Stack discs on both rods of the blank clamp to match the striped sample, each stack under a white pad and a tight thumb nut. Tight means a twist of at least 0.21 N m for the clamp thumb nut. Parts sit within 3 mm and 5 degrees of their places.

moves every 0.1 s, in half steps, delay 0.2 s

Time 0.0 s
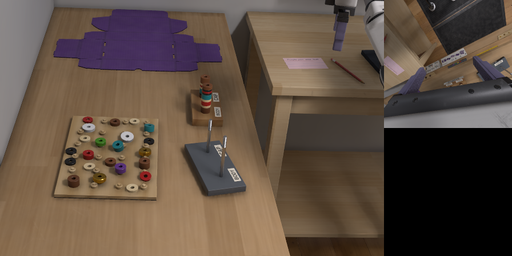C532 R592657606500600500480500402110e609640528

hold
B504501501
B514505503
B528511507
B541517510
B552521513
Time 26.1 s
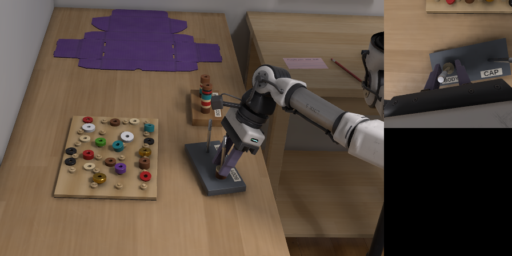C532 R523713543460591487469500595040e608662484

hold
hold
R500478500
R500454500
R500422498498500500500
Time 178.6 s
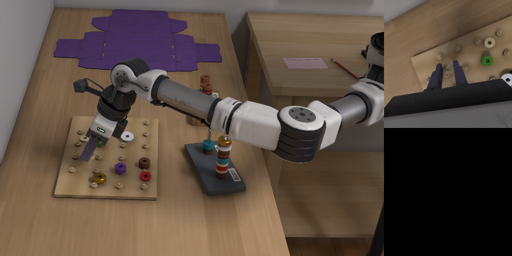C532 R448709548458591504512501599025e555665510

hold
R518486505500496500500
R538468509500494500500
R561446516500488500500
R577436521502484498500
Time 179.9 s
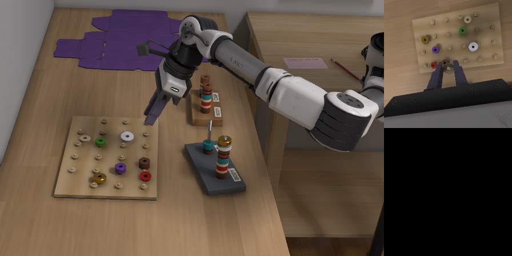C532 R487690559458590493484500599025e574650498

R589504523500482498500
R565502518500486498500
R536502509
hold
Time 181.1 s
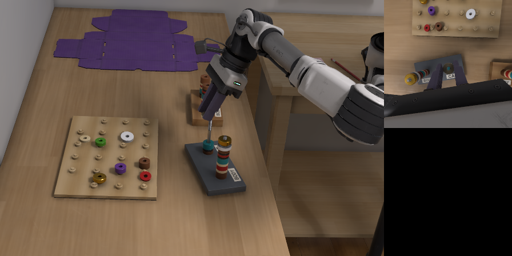C532 R514692567460590487469500595025e581645496

R502524500
R500532500
R500542500
R500548500
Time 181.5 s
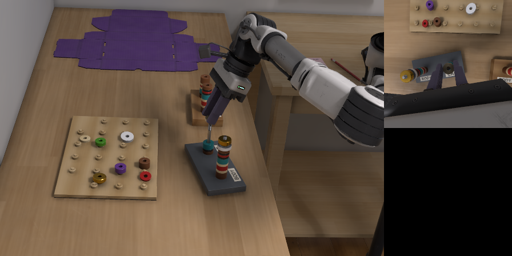C532 R516695567460591487469501595025e581646495

R500552500e492530496
R500550500
R500538500
R500522500500500500515
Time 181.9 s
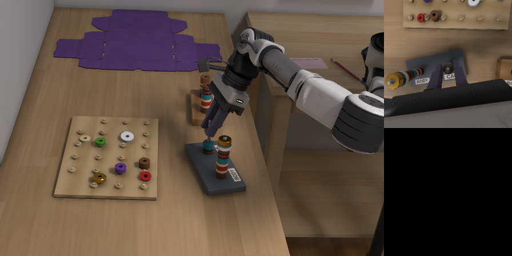C532 R515706567460591486469501595025e579652494

R500508500500500500510
hold
hold
hold
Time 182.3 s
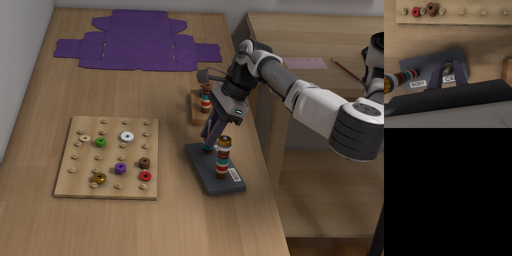C532 R515709567460591486469501595025e579653494

hold
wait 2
R500478500
R500450500
R500416500
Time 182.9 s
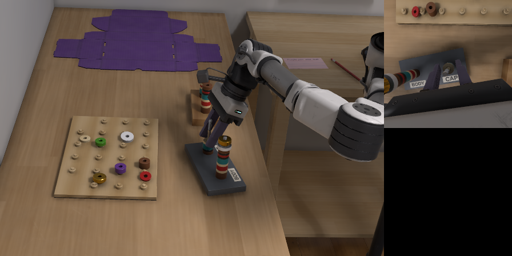C532 R515710567460591486469501595035e579654494

R498398498
R490394494500508502500
R480406487500518504500
R471438479500530508500
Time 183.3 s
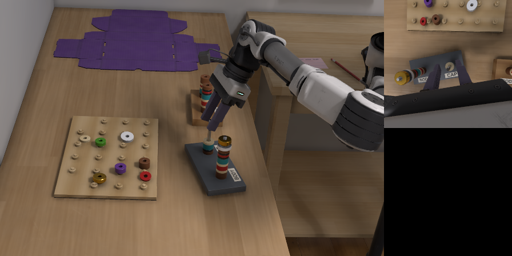C532 R515695567460591487469500595035e581647495

R463470475500536508500
R459492475502540510500
R459498475502540510500
R461500475502540510500
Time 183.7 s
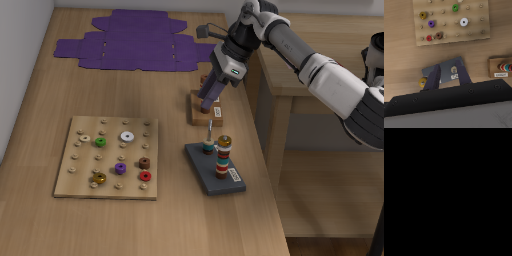C532 R509681563454589496490500599035e587649492

R463500475504540508500
R463502475504542508500
R463504475504542510500
R463508477504540510500
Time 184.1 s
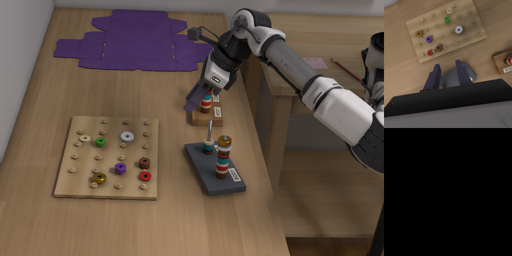C532 R502681558450586511518498598035e590660488

R463510477506540508500
R465514477506540506500
R465518475506540508500
R467524475506540508500
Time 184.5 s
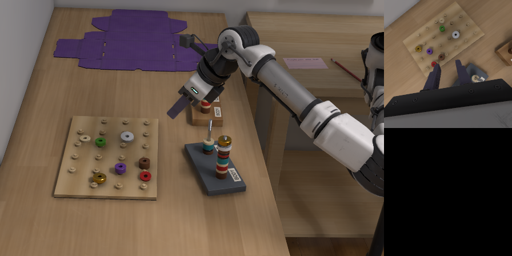C532 R494683553451582528545497589035e591671488

R467530475506540506500
R467538475506542506500
R467548477508542506500
R469566475508540504500
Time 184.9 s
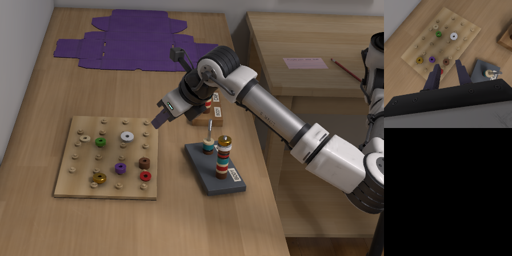C532 R488688548457579545568496573035e588681489

R471578477506536504500
R477574481504528502500
R484558489504520502500
R494534494
